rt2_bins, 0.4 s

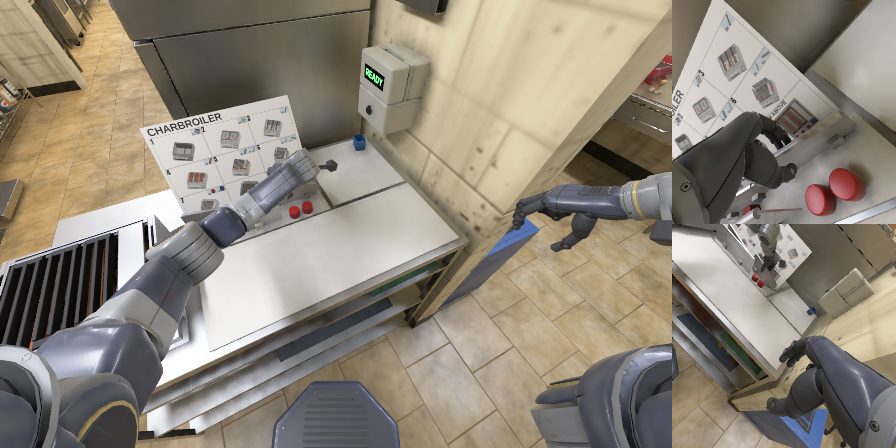R 403 -402 237, 0 0 -100, 76 65 0, 58, tips 15 11 125, 24 83 125, 6 84 125, -10 40 66, -21 39 59. L 697 160 68, 4 23 -97, -90 -41 -13, 27, tips 15 -26 124, 23 -68 126, 6 -68 125, -10 -40 66, -21 -39 60. Base. Head 0 52. Camera 109 -2 647, 61 0 -79, 0 -100 0

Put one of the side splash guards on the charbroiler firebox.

0 128 128 128 128 128 128 102 128 128 128 128 128 128 128 128 128 128 128 128 128 128 128 128 128 128 128 128 128 204 128 124 128 127 132 128 128 131 128 128 128 128 128 128 128 128 128 128 128 128
